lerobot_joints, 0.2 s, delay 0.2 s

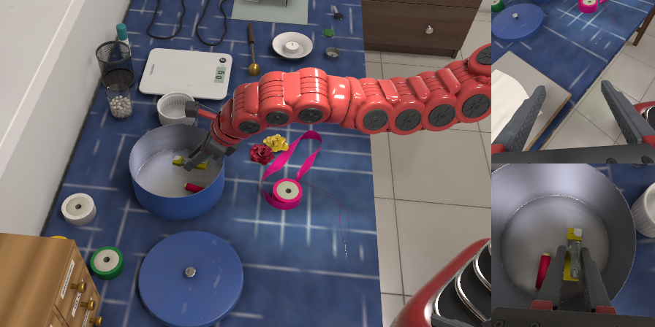R joints 57 20 -12 10 -22 -24 -162, 619 -656 50, 30 -44 -85, -83 -56 0, 20. L joints -34 12 29 18 95 -32 117, 584 -91 134, -1 -75 -66, -100 3 -2, 80. Torso joints 645. Camera 997 -53 944, -41 -46 -79, -77 64 3
{"right_j1.pos": 56.9, "right_j2.pos": 19.5, "right_j3.pos": -12.0, "right_j4.pos": 10.3, "right_j5.pos": -22.0, "right_j6.pos": -23.7, "right_j7.pos": -162.4, "right_grip.pos": 25, "left_j1.pos": -33.7, "left_j2.pos": 12.2, "left_j3.pos": 28.9, "left_j4.pos": 17.8, "left_j5.pos": 95.2, "left_j6.pos": -32.0, "left_j7.pos": 117.1, "left_grip.pos": 100, "t1.pos": 645.5}

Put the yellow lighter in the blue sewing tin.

{"right_j1.pos": 56.6, "right_j2.pos": 19.3, "right_j3.pos": -11.4, "right_j4.pos": 9.3, "right_j5.pos": -21.8, "right_j6.pos": -22.1, "right_j7.pos": -161.3, "right_grip.pos": 0, "left_j1.pos": -33.7, "left_j2.pos": 12.2, "left_j3.pos": 28.9, "left_j4.pos": 17.8, "left_j5.pos": 95.2, "left_j6.pos": -32.0, "left_j7.pos": 117.1, "left_grip.pos": 100, "t1.pos": 645.5}
